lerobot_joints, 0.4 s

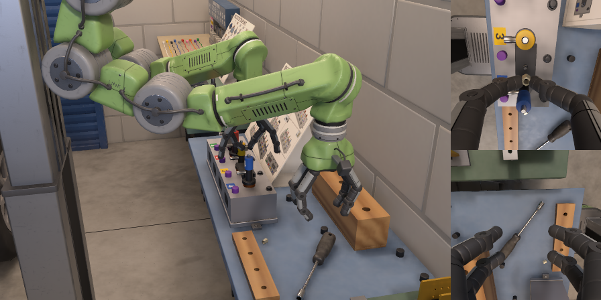R joints 20 -22 79 50 130 135 -70, 456 -333 199, 0 1 -100, -100 0 0, 55, tips 18 -36 146, 18 35 146, -18 36 146, -18 -36 146. L joints -30 -29 68 70 126 140 -24, 387 18 179, 0 0 -100, 100 0 0, 4, tips 18 10 146, 18 -10 145, -18 -73 147, -18 73 147. Torso joints 834. Base. Camera 131 -1096 682, 16 90 -41, 98 -18 -2
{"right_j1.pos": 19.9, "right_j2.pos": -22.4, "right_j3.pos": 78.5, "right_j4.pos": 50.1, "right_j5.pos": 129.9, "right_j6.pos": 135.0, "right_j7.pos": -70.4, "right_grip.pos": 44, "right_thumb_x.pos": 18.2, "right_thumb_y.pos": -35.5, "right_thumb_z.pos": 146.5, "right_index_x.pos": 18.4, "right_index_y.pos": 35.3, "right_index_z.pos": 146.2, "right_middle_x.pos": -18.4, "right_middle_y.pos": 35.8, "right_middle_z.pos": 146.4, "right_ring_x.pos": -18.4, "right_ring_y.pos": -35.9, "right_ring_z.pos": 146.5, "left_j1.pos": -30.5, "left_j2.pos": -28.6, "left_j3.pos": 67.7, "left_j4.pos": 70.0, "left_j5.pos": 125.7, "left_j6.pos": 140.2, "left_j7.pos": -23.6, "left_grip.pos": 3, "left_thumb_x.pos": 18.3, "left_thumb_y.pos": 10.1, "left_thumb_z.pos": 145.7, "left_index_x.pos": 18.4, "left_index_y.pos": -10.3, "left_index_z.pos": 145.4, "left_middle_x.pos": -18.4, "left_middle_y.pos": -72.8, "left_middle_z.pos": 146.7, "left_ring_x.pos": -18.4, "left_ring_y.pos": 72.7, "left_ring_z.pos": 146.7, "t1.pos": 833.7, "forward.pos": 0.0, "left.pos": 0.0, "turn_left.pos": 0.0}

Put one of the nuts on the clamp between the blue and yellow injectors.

{"right_j1.pos": 20.0, "right_j2.pos": -22.5, "right_j3.pos": 78.5, "right_j4.pos": 50.1, "right_j5.pos": 129.9, "right_j6.pos": 135.0, "right_j7.pos": -70.4, "right_grip.pos": 44, "right_thumb_x.pos": 18.2, "right_thumb_y.pos": -35.6, "right_thumb_z.pos": 146.5, "right_index_x.pos": 18.4, "right_index_y.pos": 35.6, "right_index_z.pos": 146.2, "right_middle_x.pos": -18.4, "right_middle_y.pos": 36.5, "right_middle_z.pos": 146.3, "right_ring_x.pos": -18.4, "right_ring_y.pos": -36.3, "right_ring_z.pos": 146.5, "left_j1.pos": -30.4, "left_j2.pos": -26.6, "left_j3.pos": 61.1, "left_j4.pos": 71.5, "left_j5.pos": 130.2, "left_j6.pos": 134.0, "left_j7.pos": -19.1, "left_grip.pos": 0, "left_thumb_x.pos": 18.3, "left_thumb_y.pos": -3.1, "left_thumb_z.pos": 139.5, "left_index_x.pos": 18.4, "left_index_y.pos": 8.3, "left_index_z.pos": 136.4, "left_middle_x.pos": -18.4, "left_middle_y.pos": -73.2, "left_middle_z.pos": 146.6, "left_ring_x.pos": -18.4, "left_ring_y.pos": 73.1, "left_ring_z.pos": 146.6, "t1.pos": 833.8, "forward.pos": 0.0, "left.pos": 0.0, "turn_left.pos": 0.0}
